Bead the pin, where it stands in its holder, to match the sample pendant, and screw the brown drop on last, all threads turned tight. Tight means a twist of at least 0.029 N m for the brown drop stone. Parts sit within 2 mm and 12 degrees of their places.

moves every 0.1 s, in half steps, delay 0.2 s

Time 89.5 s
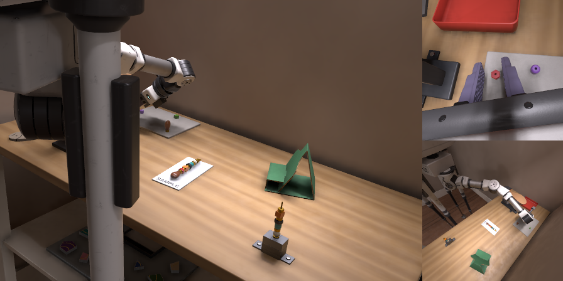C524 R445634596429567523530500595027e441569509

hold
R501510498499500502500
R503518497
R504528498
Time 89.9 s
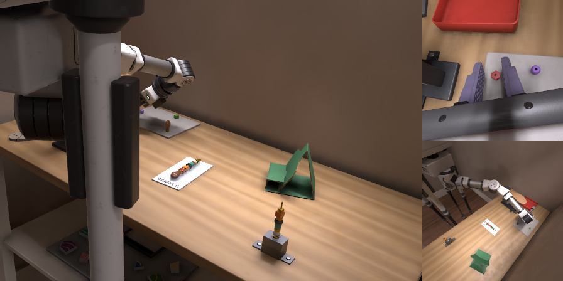C524 R445634596429567523530499595027e441569509

R502528501500500500473
R500522500
hold
R500502500
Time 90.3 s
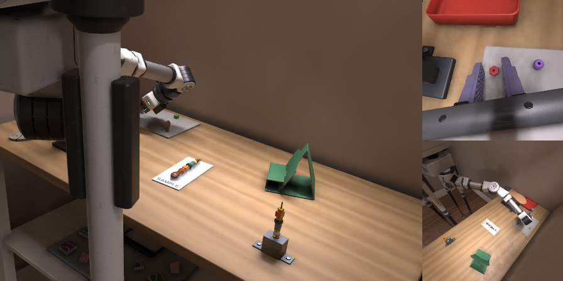C524 R446639595429567522530500595027e442572509

hold
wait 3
R502488501
R507474498
R531456494500502500500
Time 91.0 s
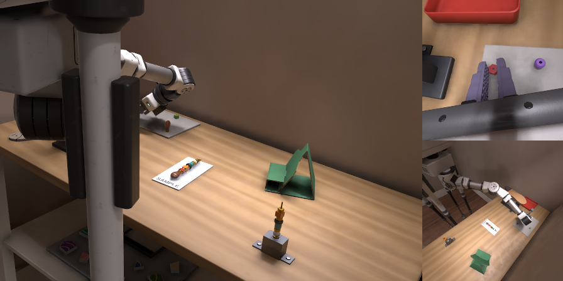C524 R446639595429567522530500595014e443573509

R558446486500504500500
R586444481500508500500
R597448474500510500500
R600456461500514500500
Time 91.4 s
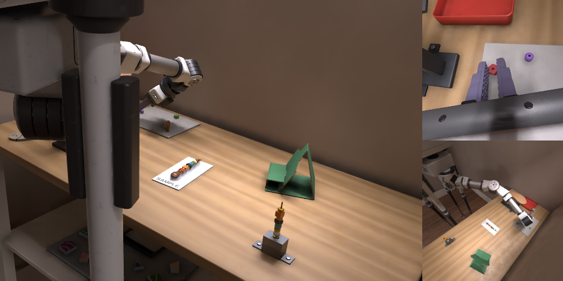C524 R453630594429567524532500595014e444568510

R594462446500520500500
R583470428500528500500
R570478415498534499500
R558486405498536499500
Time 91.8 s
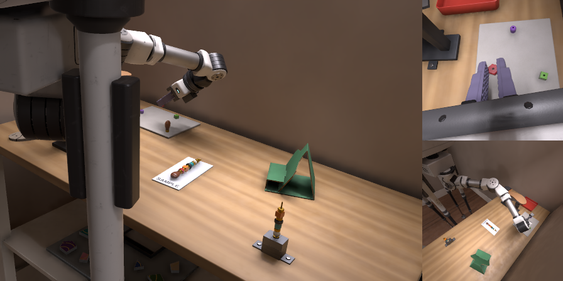C524 R473622585433567533544500590014e447561509

R552492400498538499500
R550494399497540500500
R552494400497540500500
R552494400497540500500
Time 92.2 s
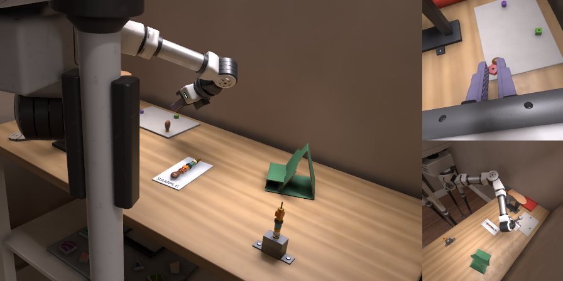C524 R485619566444567549565499576014e439552508

R553492398500540500500
R553492396500540500500
R553492396498540499500
R553494398498540499500
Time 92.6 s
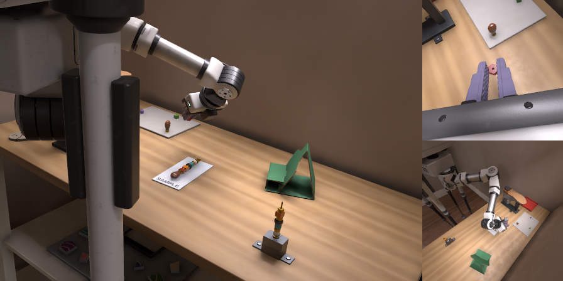C524 R495617546459567563584500554014e436546507

R554492397498540499500
R554492397499540502500
R553492396499540502500
R554492394500540500500
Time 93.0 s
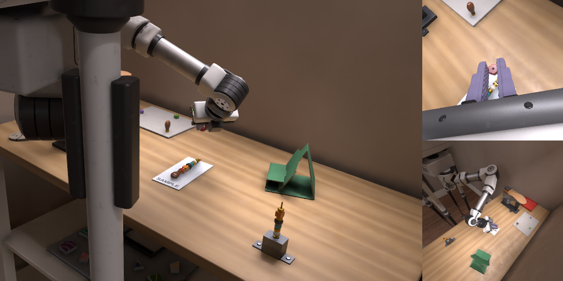C524 R506615526479567571596500529014e438543506

R554492394500540500500e548488496
R554492394500540500500e555488493
R554492394498540499500e559492492
R555492393498542499500
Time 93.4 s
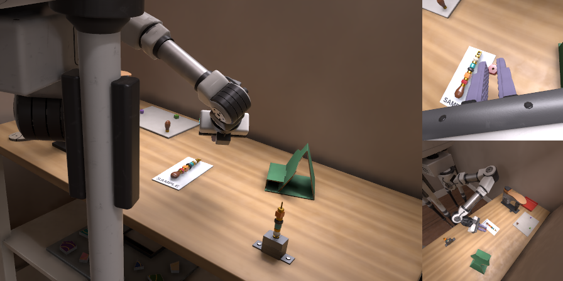C524 R517613505499567575600500501014e446541505

R555492393499542502500
R554492391499540502500
R552492390500540500500
R552492390500540500500
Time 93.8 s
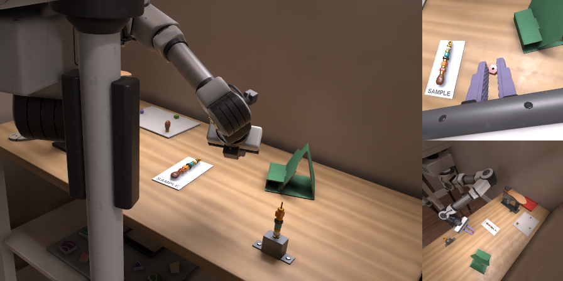C524 R528611484520567572596500473014e459539504

R552490390500542500500
R554490391498540499500e575494469
R551492392498540499500
R548494395500534500500
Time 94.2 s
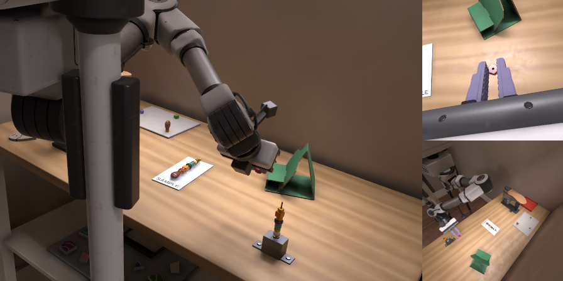C524 R538610462539567563585500447014e474540500

R544498404500526500500
R533500429500516500500
R520502457
R508502481
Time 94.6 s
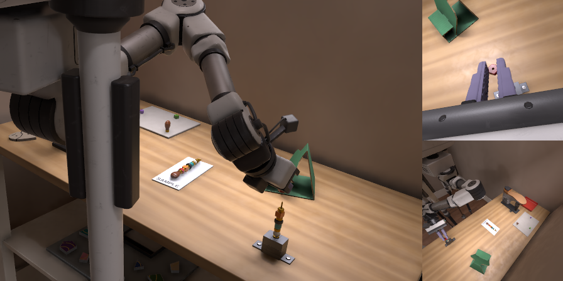C524 R548609442552567554572500431014e490540492

hold
hold
hold
R491500495
R482502490
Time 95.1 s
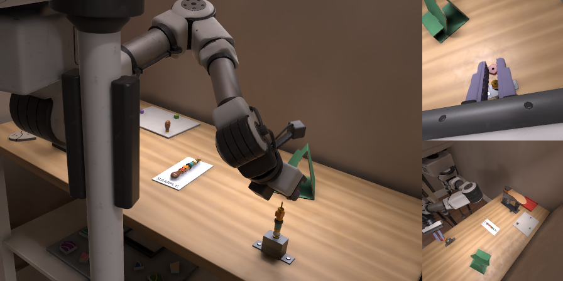C524 R550609438552567553571500429014e496541488

R481502489
R485502493
R493504496
R498508499
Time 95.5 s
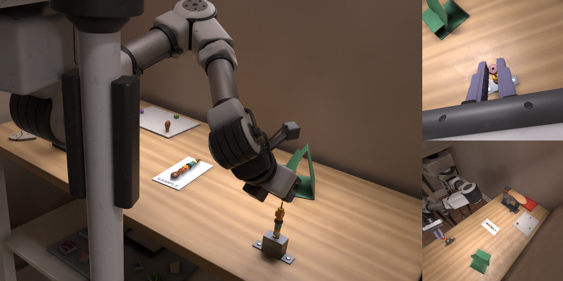C524 R547609436553567553571500429014e496541488

R500510500
R500510500
R500516500
R500520500500500500516
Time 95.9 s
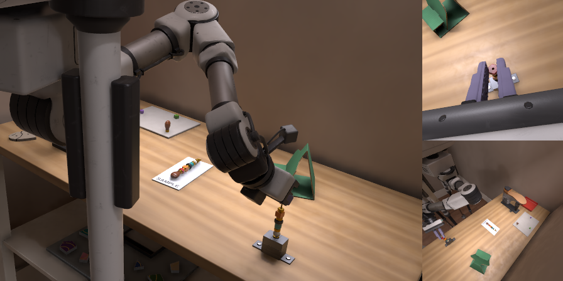C524 R546611436552567553571500429014e497542487

R500518500
hold
hold
hold
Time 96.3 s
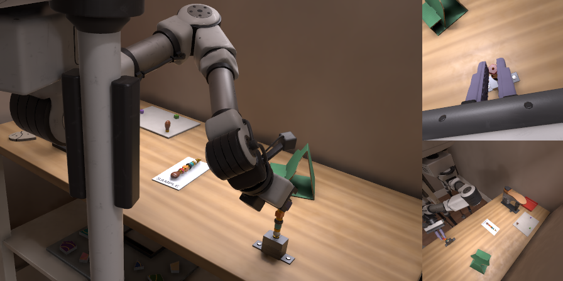C524 R546614436552567553571500429019e498544487

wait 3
R500488500
R499474504
R493462528499498504500
R484464557498494509500
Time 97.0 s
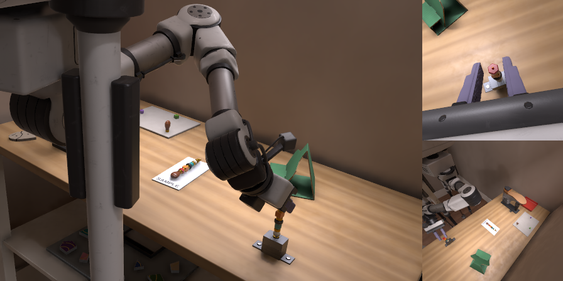C524 R546613436552567553571500429030e498543487

R474480588497490513500e401472550
R469500607497488516500
R465512614497488519500
R464514616497490519500
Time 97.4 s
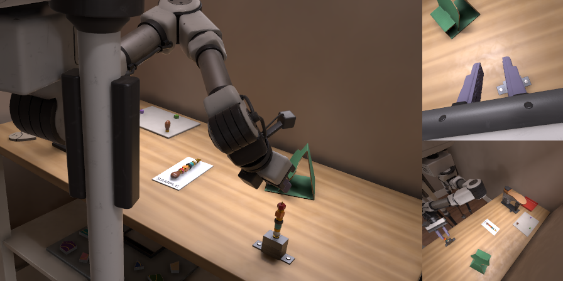C524 R543607445547570554573503432030e486539494

R462514614496490517500e380518541
R460512615494490516500e380540538
R455514611491490514500
R453514609490492512500
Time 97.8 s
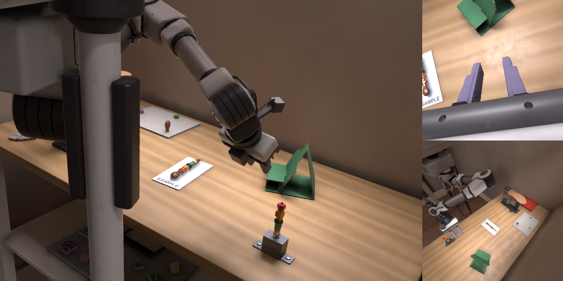C524 R536610468534577555577511437030e462538503

R450514607488494511500
R449512606488496511500
R446512603484498510500
R444512602482498509500
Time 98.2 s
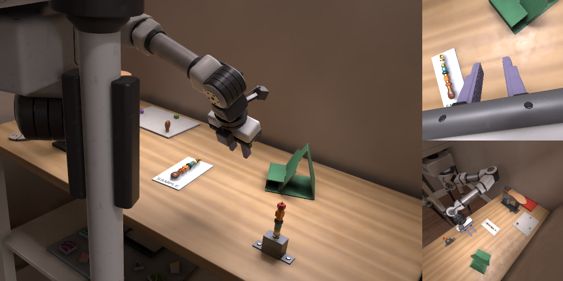C524 R527612490524583550579513441030e438544506

R444512602482498509500
R443514601482498509500
R443514601482498509500
R443514601482498509500
